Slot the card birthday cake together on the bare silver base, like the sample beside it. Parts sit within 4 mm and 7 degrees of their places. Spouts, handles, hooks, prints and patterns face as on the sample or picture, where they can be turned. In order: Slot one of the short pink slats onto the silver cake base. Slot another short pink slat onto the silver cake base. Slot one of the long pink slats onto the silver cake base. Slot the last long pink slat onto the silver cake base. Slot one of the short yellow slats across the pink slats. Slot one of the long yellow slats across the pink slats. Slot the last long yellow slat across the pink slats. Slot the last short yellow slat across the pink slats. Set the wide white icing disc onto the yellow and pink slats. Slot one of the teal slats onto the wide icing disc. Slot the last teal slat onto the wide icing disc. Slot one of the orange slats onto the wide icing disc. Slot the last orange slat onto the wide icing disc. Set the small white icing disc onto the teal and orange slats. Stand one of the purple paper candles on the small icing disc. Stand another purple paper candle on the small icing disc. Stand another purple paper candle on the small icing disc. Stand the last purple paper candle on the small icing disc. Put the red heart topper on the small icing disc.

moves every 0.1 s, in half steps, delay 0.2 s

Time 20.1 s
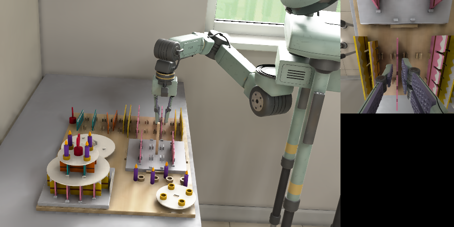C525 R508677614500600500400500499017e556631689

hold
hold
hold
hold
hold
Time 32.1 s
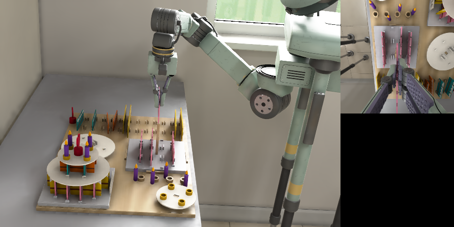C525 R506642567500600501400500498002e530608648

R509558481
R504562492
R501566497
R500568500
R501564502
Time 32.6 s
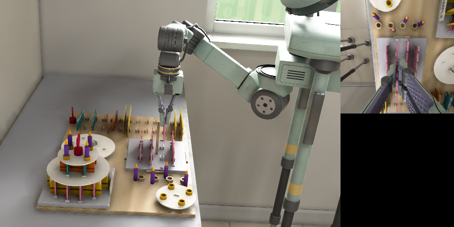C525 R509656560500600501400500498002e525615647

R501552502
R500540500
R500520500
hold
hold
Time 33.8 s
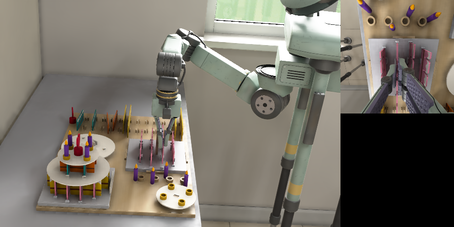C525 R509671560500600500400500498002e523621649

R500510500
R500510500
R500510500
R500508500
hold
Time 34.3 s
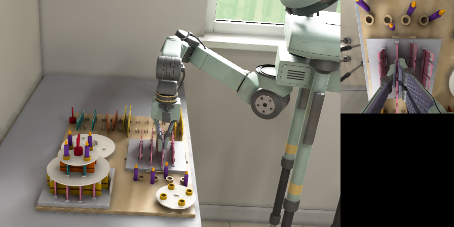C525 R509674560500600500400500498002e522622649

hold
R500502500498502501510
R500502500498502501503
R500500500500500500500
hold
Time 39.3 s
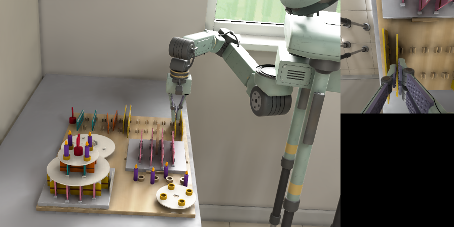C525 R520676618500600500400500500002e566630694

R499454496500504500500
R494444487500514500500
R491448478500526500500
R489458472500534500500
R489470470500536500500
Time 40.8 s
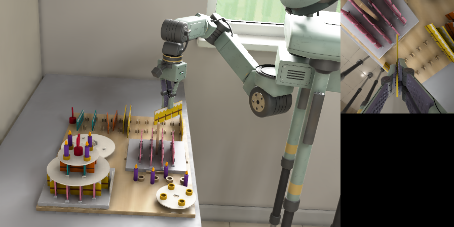C525 R512657600500600500428501569002e553613679

R489494470500536500500e466508477
R487494471500536500500e476498476
R487494471500536500500e476498476
R487494471498538501500e473502475
R487498471498536501500e480496477
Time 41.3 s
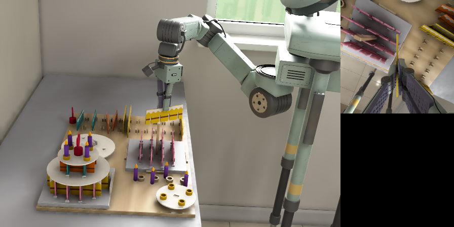C525 R508655591500600500459500591002e543613672

R489502470500536500500e486486475
R489506470500536500500e480496475
R489512472500534500500e473512479
R492520480500526500500e479514486
R495522489501514502500e490510495
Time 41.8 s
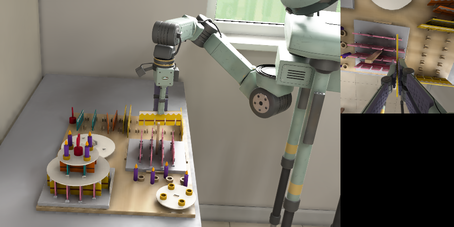C525 R505656583501600500491500600002e537613665

R499514496e497504499
R500504500498502501500
hold
R500500500500500500500
hold
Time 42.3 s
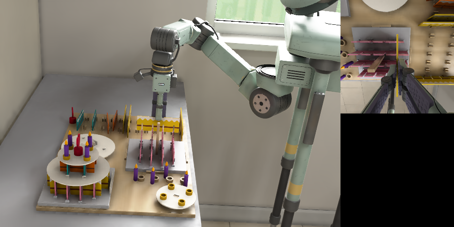C525 R504659581500600499499501600002e536614665

R499504498
R498510501
R498512501
R500512500
R502510499
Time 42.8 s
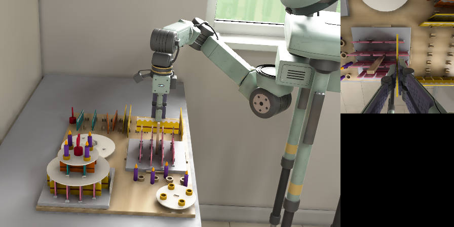C525 R504661581500600500498500600002e536615665

R500510500
R500512500
R498514501
R498512501
R500512500
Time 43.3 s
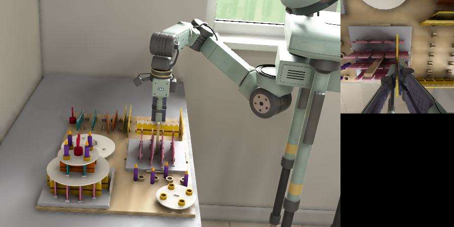C525 R504664581500600500498500600002e535616665

R500512500
R500514500
R500514500
R500514500
R500514500
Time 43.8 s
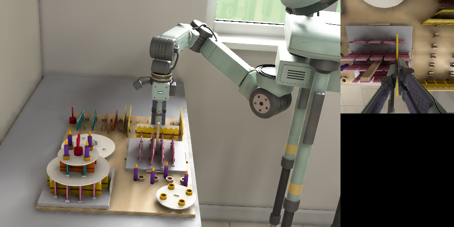C525 R504666581500600500498500600002e535617665

R500514500
R498518501
R498502501
hold
hold
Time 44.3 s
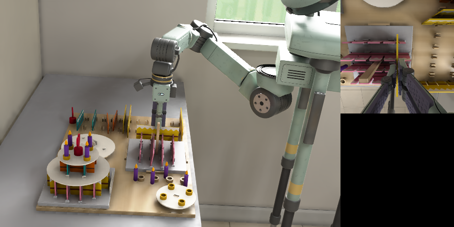C525 R504667581499600500498500600002e535617666

hold
R500502500
hold
R500500500
R502498499499500504500
R504494501500500508500
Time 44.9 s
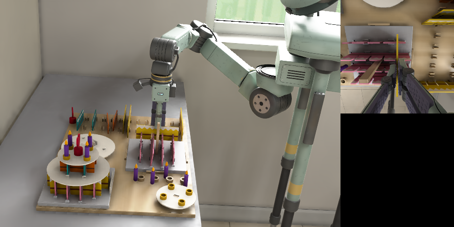C525 R504667581500600500498500600002e535617666

R504492501500500508500e502504506
R504494499500500506500e495516506
R502500499499500504500e490522503
R500504500e490520501
R500506500
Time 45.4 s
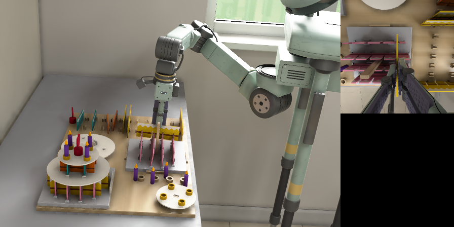C525 R505666581494600500498500600002e535619667

R500506500
R503506501
R504506501
R500508500
R496508499
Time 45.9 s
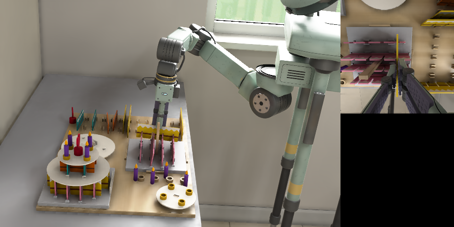C525 R505667581493600499498500600002e535621667

R496508499501500496500
R494510500500500494500
R494512500500500492500
R496510499499500490500
R497510499
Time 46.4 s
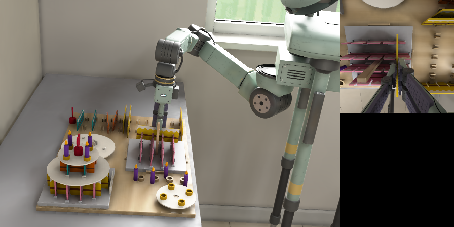C525 R505668581496600500498500600002e533622666

R500512500
R500514500
R502512499
R500508500
R500504500500500500500
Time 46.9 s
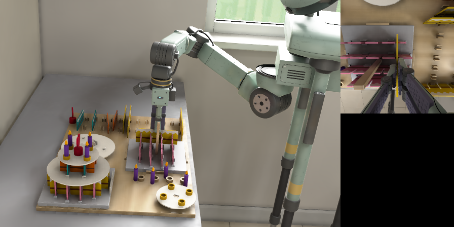C525 R504671581500600500498500600002e532624666

hold
hold
R500502500500500500510
R500502500500500500503
R500498500
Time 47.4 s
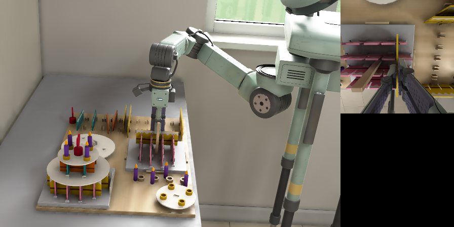C525 R504671581500600500498500600002e532624666

R499488498
R500484494
R501492489
R501504489
R500510494
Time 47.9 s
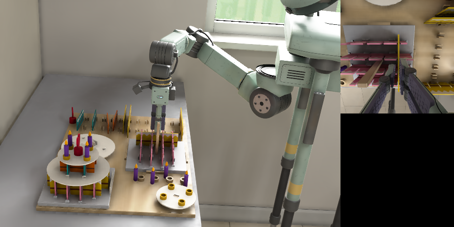C525 R504669580500600499498501600008e532622665

R499512498
R500512500
R500510500
R500508500
hold
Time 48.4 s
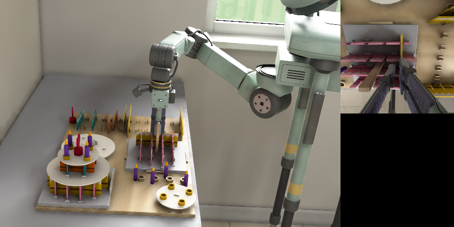C525 R504671579500600500498500600008e531623664

hold
R500486500
R501464502500498500500
R505460509500486500500
R512470519500474500510
R514486525500468500500
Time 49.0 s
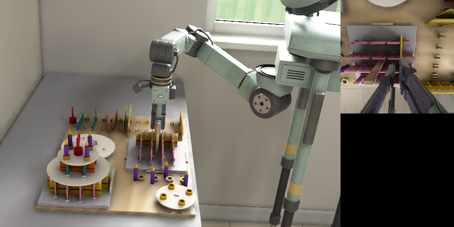C525 R504667579500600500496500600008e532621664

R517494528500464500500
R517500528500464500500
R517500528500464500500
R518502530502462499500e518510526
R517502528502464499500e524498524
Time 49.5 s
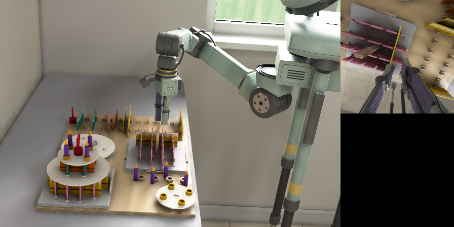C525 R509664587500600499462500593018e536625671

R517502528502464499500e524498524
R517504528499464498500e527498525
R517504528499464498500e531494526
R517504528500464500500e526502523
R517504528500464500500e529502525
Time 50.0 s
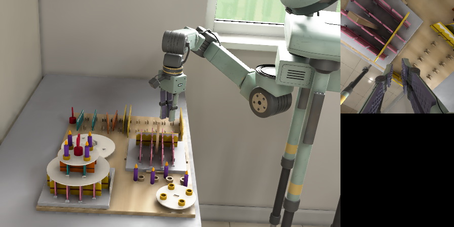C525 R514665595500600500433500574018e543625678

R515504529500464500500e532496523
R517504528500464500500e530502522
R517502528500462500500e530502522
R517504528502464499500e532498521
R517504528502464499500e529504520
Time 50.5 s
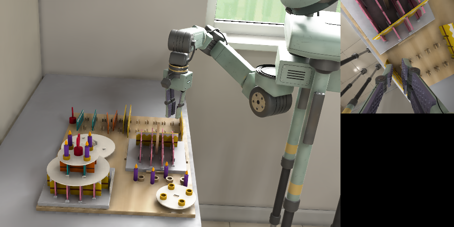C525 R518666603500600500412500547018e551626685

R517504528500464500500e531504520
R515502529500464500500e536498520
R517502528500464500500e531508520
R517504528499464498500e533508519
R513504523499470498500e534496515
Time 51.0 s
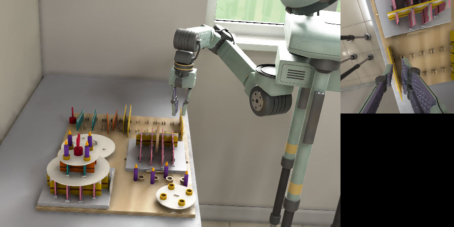C525 R523666610499600500401499515018e560626690

R509502516502478499500e524494509
R505500509
R501500504
R500500500500500500500
hold
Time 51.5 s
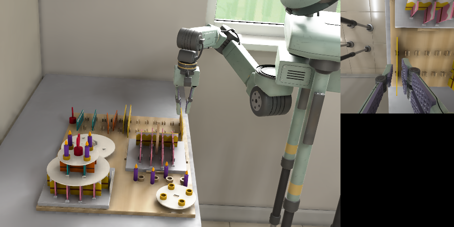C525 R525667614500600500400500498018e565626692

R500502500
R501516502
R501530502
R500536500
R500534500
R500526500
R500516500
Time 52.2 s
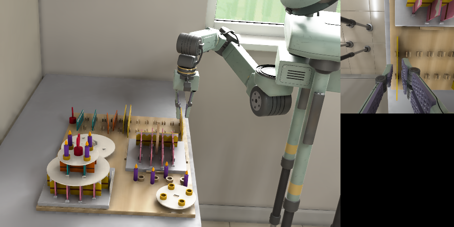C525 R525673614500600500400500498018e565630694

hold
R500502500
R500500500500500500482
hold
hold
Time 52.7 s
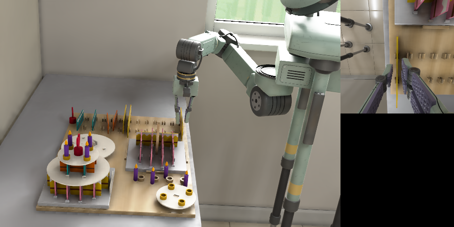C525 R525676614500600500400500498018e565631694

hold
hold
hold
hold
hold
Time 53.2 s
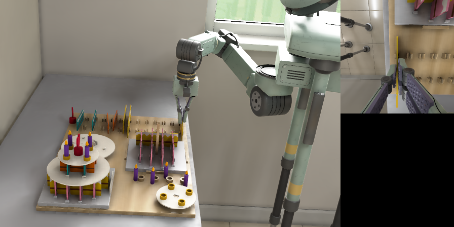C525 R525676614500600500400500498002e565631694

hold
hold
R500476500500502500500
R499452496500504500500
R491440484500516500500
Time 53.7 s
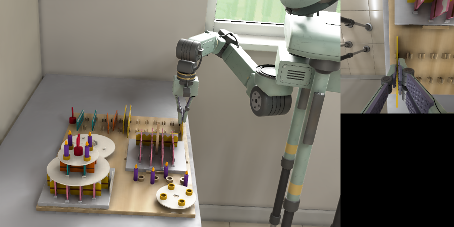C525 R525676614500600500400500498002e565631694

R483442474500530500500
R479454467500536500500
R479464465500538500500
R479474465500538500500e478460469
R479478465498538501500e464486473
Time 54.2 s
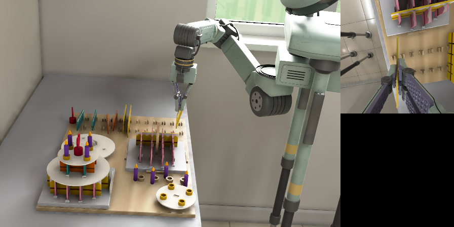C525 R522662609500600500402500520002e562619688

R479482465498538501500e466488473
R477484467500536500500e466490473
R479484467501536502500e464494471
R479484465501538502500e468490470
R479486465500538500500e465496469
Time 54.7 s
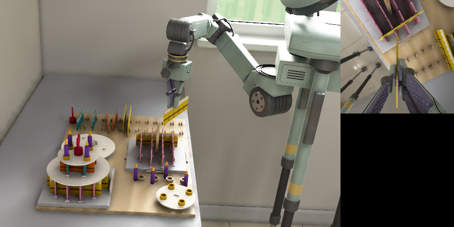C525 R515655598500600500417500556002e552613679

R479486465498538501500e463500470
R477488465498538501500e459508469
R479486465500538500500e465500467
R479486465500538500500
R479486465501538502500e479486467
